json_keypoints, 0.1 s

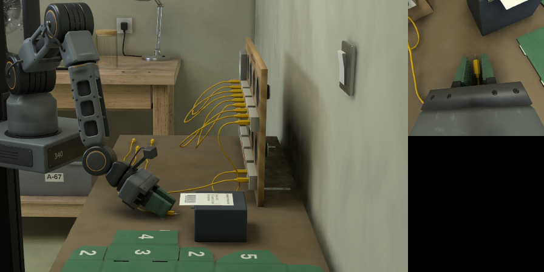R 578 -178 22, 84 15 -52, 17 -98 0, 23. Base. Camera 1283 -1488 568, -41 88 -25, 91 42 1
{"arm": {"points": [476.8, -195.9, 84.3, 574.3, -157.0, 22.4, 581.8, -199.0, 22.5]}, "base": [0.0, 0.0, 0.000]}

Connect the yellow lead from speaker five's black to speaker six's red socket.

{"arm": {"points": [476.7, -195.9, 82.2, 576.3, -168.2, 20.4, 579.8, -187.9, 20.4]}, "base": [0.1, 0.0, 0.000]}
